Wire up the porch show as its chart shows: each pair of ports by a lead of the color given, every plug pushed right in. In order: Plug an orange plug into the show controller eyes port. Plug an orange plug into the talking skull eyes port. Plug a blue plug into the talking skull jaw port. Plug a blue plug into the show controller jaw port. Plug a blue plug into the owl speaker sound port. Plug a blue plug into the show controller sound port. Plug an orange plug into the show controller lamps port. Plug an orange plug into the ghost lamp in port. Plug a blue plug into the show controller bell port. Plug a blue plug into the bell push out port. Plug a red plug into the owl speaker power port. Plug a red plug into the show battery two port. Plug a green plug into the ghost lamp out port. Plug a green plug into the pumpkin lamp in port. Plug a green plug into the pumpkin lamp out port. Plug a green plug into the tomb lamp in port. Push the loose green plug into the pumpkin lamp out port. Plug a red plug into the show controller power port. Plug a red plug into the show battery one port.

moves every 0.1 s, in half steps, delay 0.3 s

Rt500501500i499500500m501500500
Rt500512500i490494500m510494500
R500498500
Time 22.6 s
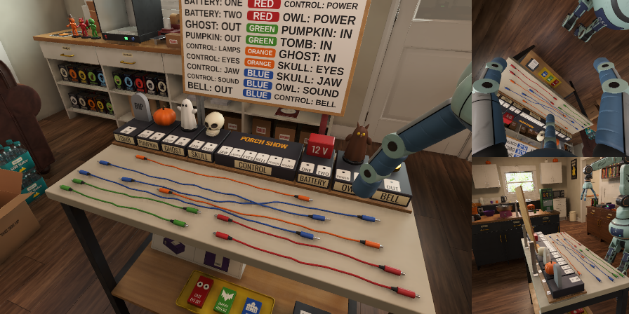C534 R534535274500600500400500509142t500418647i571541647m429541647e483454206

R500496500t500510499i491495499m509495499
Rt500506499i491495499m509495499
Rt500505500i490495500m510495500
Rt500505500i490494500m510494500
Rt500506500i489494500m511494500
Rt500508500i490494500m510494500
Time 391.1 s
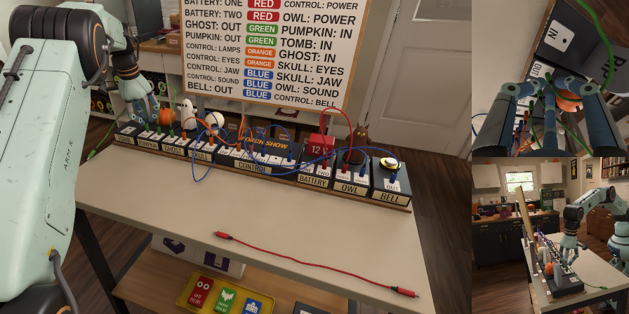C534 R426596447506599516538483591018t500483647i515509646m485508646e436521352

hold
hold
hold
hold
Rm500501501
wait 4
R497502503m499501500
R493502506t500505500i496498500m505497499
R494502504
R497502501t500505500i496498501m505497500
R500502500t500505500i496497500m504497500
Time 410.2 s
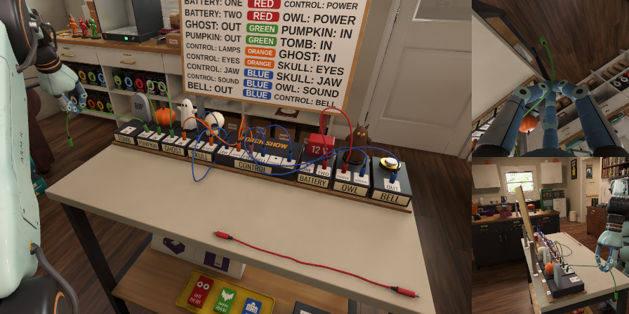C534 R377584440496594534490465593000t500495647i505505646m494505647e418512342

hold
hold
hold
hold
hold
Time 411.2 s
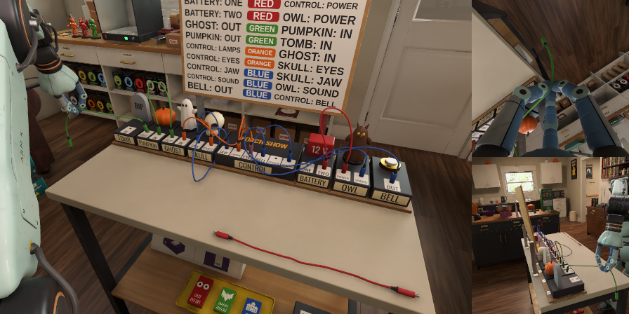C534 R377585438492594532487467594000t500495647i505505646m494504647e420510342

R541500426478442510500
R552500427477440507500
R563502427473438506500
R573502434473434501500
R580502441474434499500
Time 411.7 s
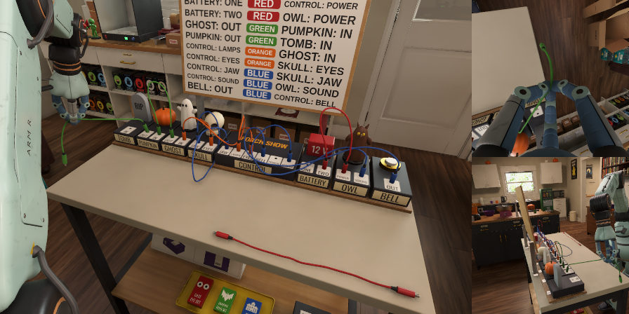C534 R385584420472596506448480583000t500495647i505505647m494504647e431501337

R588502449473434497500
R590502459475436493500
R591502472480438491500
R589502482486442492500
R585502491492448492500
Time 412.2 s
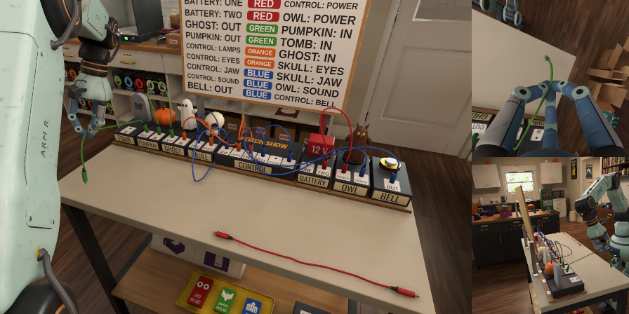C534 R406584402477592468410492542000t500495647i505505646m494504647e438503340

R578500497498452495500
R568500504499458497500
R557502505499468497500
R537512490499482497500
R521524472
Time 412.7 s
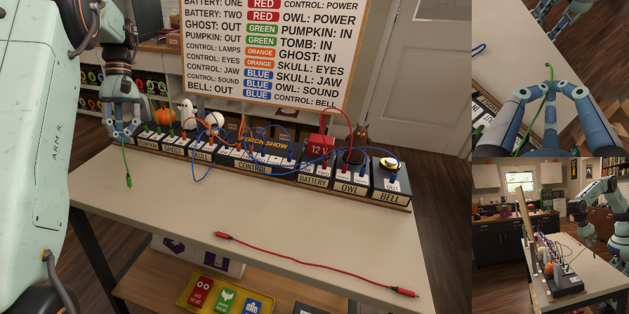C534 R429585397503589454400499492000t500495647i505505646m494504647e440506343

R513530464501498498500
R511534465
R510536467
R509538469
R509540475
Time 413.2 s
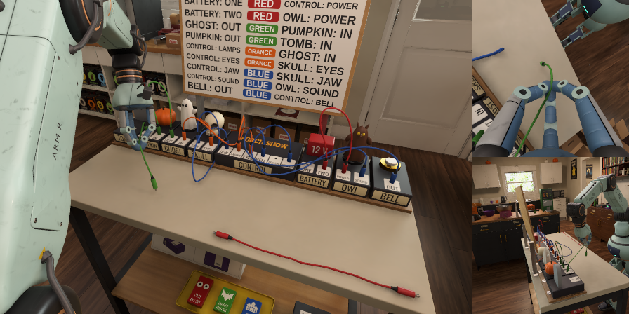C534 R438589393510588454403499476000t500495647i505505646m494504647e443504341

R507544484
R503546493
R499548502
R497546512i487491491
R496542518
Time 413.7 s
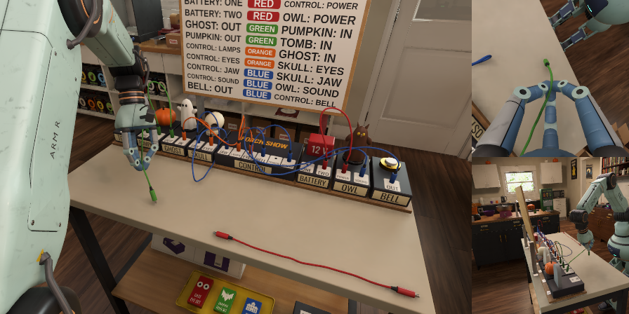C534 R440600387510588454403499476000t500495647i505505646m494504647e443502340

R496538520
R496530518
R497518512
hold
hold
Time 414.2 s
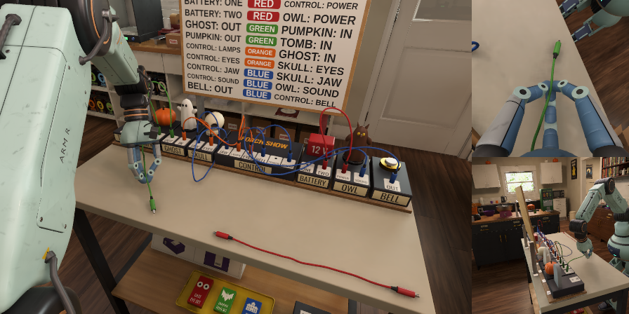C534 R439612390510588454403499476000t500495647i505505646m494504647e442510346

hold
hold
hold
R501504498509506500500t500509494i490493492m512492491
R501506498515510500500t500495498i502500497m500499496
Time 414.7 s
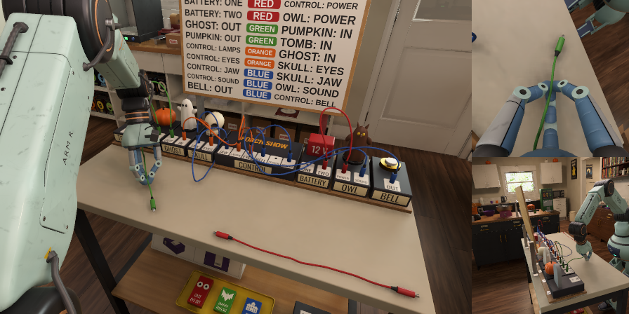C534 R439614391511588454403499476000t500495647i505505646m494504647e442512347

R501502498511506500500t500481499i516508500m486508499
R500500500504504500500t500477500i520510501m481511500
R500492500513508501500t500482501m483510502
R501482498523514502500i509505501
R502468496528518501500
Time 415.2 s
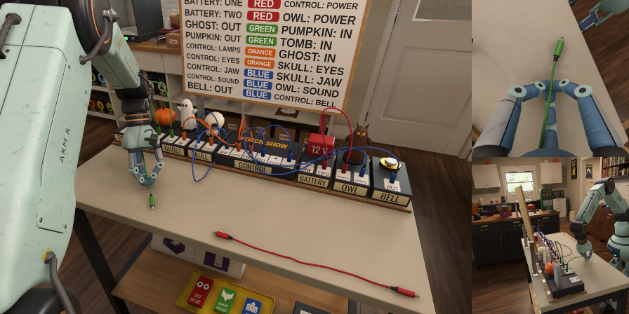C534 R439615391509591460402501481006t500488646i509506645m491505645e443509345

R501456498528518501500t500502500i499500500m501499500
R501442498523516502500t500506498i494497498m506496498
R501436498517514501500t500503500i497498500m503498500
R501460498511508500500t500504499i496497499m505497499
R500486500t500499501i502501501m499501501
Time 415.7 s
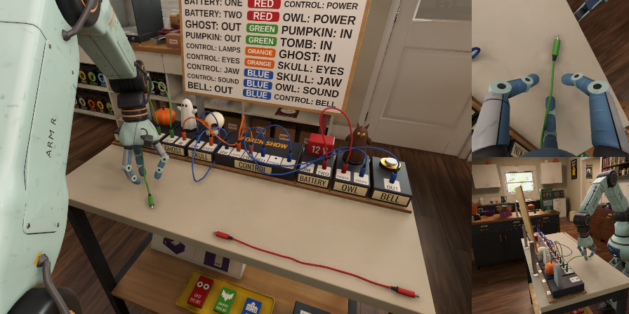C534 R439609391504598478400503494042t500471647i525515647m475515647e445497335

Ri501501501
Ri501501501
hold
hold
R504490491497508497500t500505500i495497500m505497500
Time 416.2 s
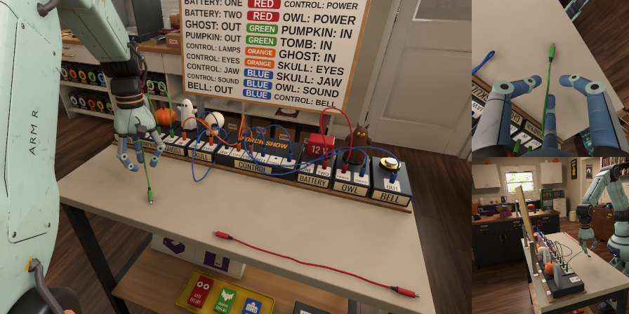C534 R439600391503599487400503501035t500474647i522513646m478513646e447491327

R506480481497518492500
R506480481497530488500t500506500i495497500m505497500
R504486486494540484500t500503499i496498498m504498498
R504492491492546483500t500507497i492495496m508495496
R506496492492548483500t500501500i499500500m501500500
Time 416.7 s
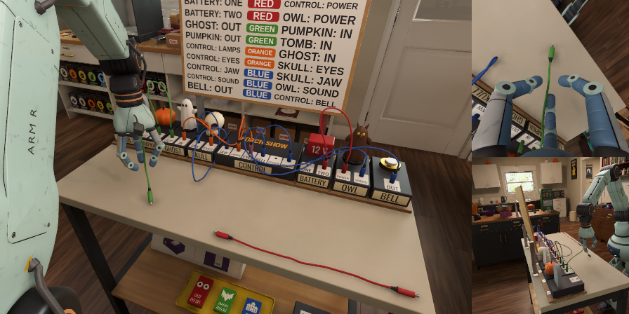C534 R439598389505599485400506507029t500478647i519511647m481511647e447489326

R505504493492546483500t500499501
R504510500492546483500i503502502
R503516503493546482500
R502516505493546482500
R501516503492546483500
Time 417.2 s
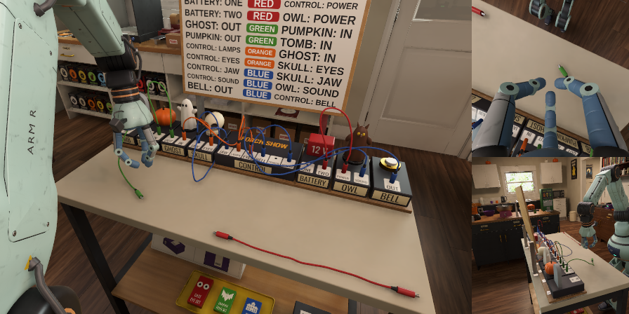C534 R441596386512596476414522546019t500482646i515509646m485509646e445491328

R502518501492546483500m499500500
R502518501495546482500
R502518501495544482500
R502520495493538486500
R504526491496530489500
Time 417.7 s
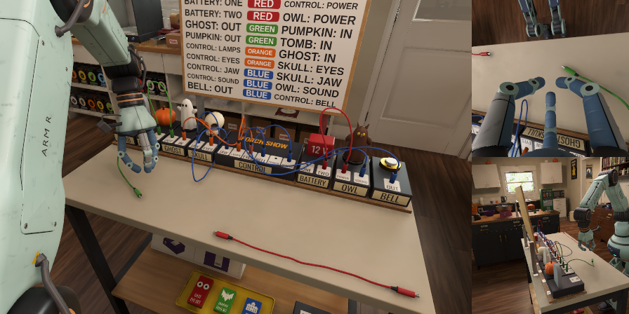C534 R442600386514592463447539575022t500481647i516510646m484510646e444498336

R506528487499518493500
R504528486
R502518490
hold
R500500500
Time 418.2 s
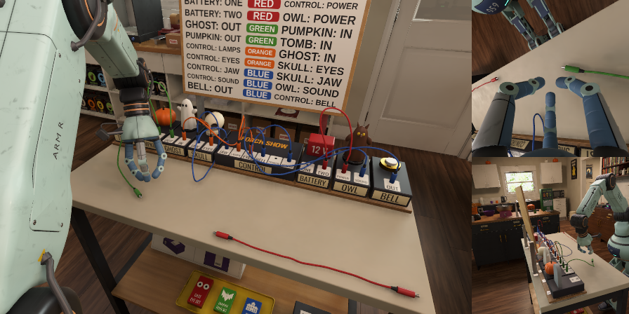C534 R443606384512588455478547586022t500481647i516510646m483510646e444503341

hold
hold
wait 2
R496476500498494499500
R490452502495486498500
R483446504491472492500
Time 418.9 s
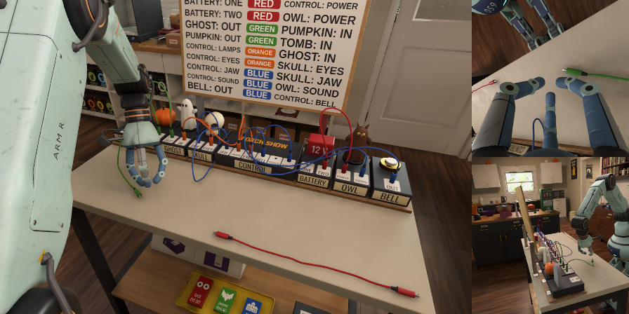C534 R443608383512589455478547586022t500481647i516510646m483510646e444503341

R478452506488462488500
R463466510486458487500
R451482511486456487500
R445502511486456487500
R448518510486456487500
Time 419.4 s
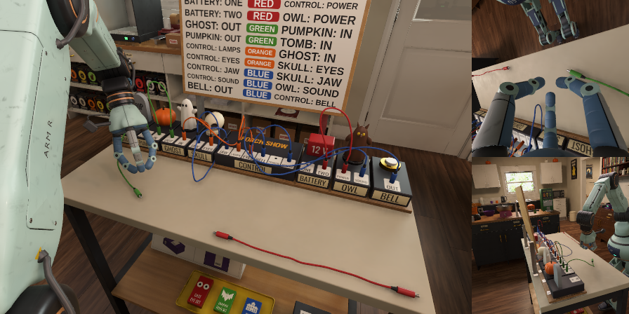C534 R439597384528584453462554575022t500481647i516510646m483510646e440502339

R461536509486456487500
R474548504486458487500
R487552501487460490500
R491552500489464491500
R496544500493480495500
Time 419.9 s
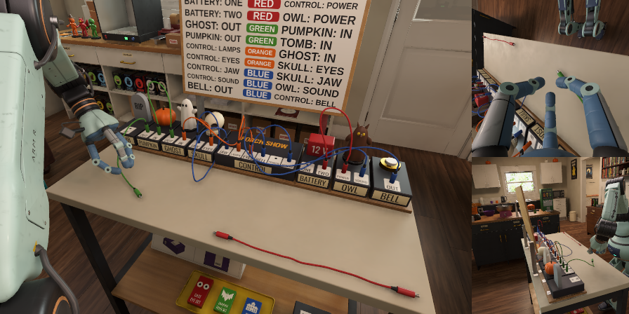C534 R427600387555573460443568546022t500481647i516510646m483510646e425511344

R498534499
R500520500
R500506500502500501500
hold
R500500500
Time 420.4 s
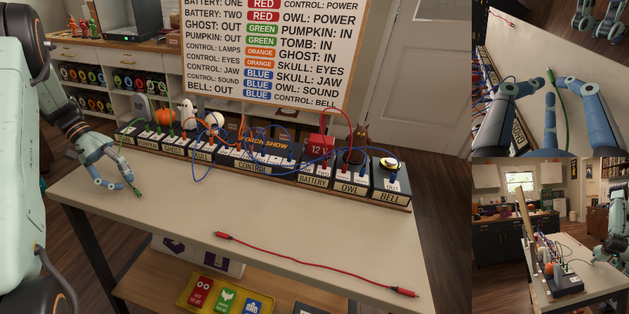C534 R426612388567567467440574529022t500481647i516510646m483510646e418519347

hold
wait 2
R503500499
R506502496500498500500
R509502495
R511502496
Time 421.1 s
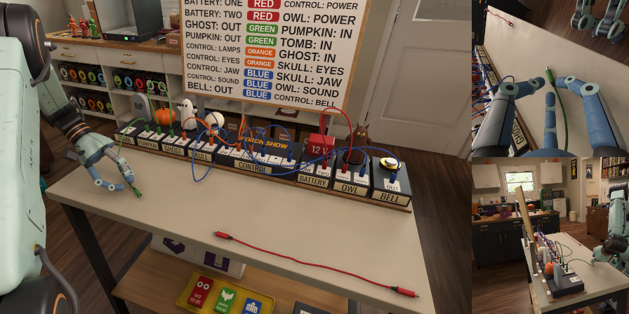C534 R426612388567567468439574529022t500481647i516510646m483510646e418519347

R511504496500498500500
R511504496
R509502495
R508502497
R508504497500498500500
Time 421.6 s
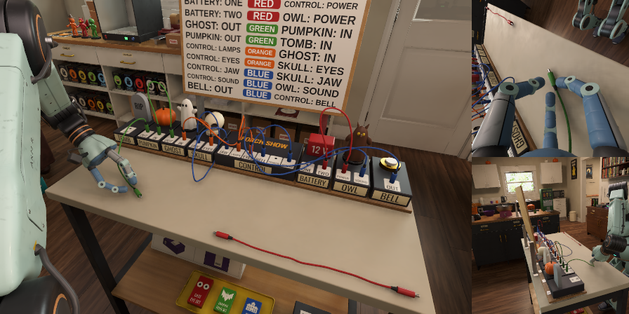C534 R428613387567567469439574528022t500481647i516510646m483510646e419517346

R511504496
R511504496500498500500
R508504497
R506506496
R505510498
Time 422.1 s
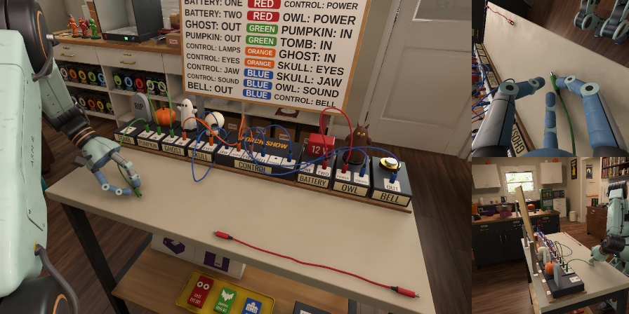C534 R431614385567567470439574528022t500481647i516510646m483510646e420516346

R503512499
R501512498
R501510498
R500500500
Ri501502501
